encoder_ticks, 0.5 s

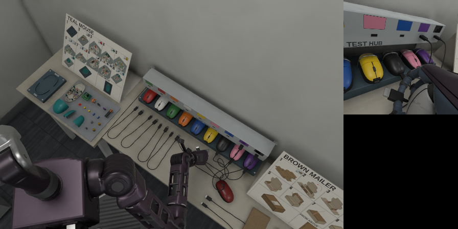R joints -38 21 28 113 -6 -62 103, 229 -476 82, 41 -5 -91, -13 -99 -1, 4, tips 15 27 91, 18 50 92, 6 36 54, -8 34 49, -16 30 49. Torso joints 798. Base. Camera -133 -266 1293, 43 -9 -90, -17 -99 2
1613,2292,2361,3329,1981,1347,3220,4,15,27,91,18,50,92,6,36,54,-8,34,49,-16,30,49,798,0,0,2048

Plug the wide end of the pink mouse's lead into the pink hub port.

2038,2084,2582,3292,1700,1107,3024,0,16,39,84,17,39,85,6,36,54,-8,34,50,-15,30,49,799,0,0,2048
